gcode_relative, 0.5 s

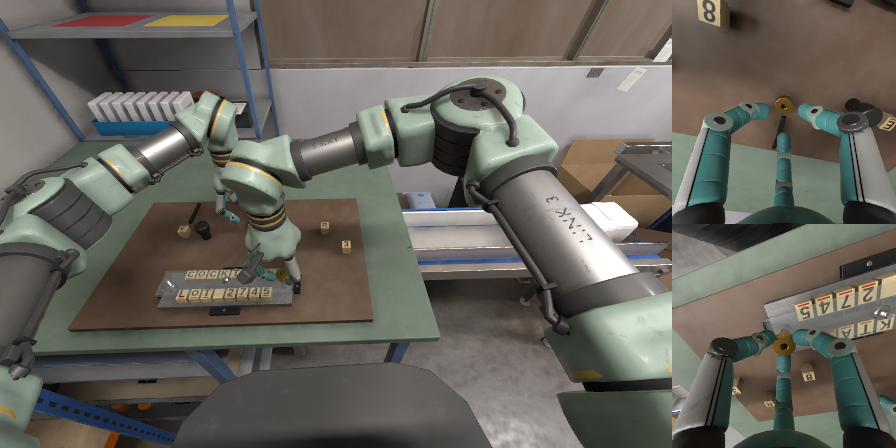R 424 86 976, 0 -1 -100, 75 66 -1, 24, tips 0 -20 147, 18 10 147, -17 10 147. L 610 192 975, 0 0 -100, -70 72 0, 38, tips 0 27 147, 23 -13 146, -24 -14 147. Base. Head -3 45. Camera 109 -3 1426, 70 -4 -71, -6 -100 0

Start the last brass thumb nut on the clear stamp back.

T1 G91 G1 X0.3 Y0.3 Z-1.8 A0.0 B0.0 C0.0 S8.7
T2 G91 G1 X0.5 Y-0.2 Z-3.5
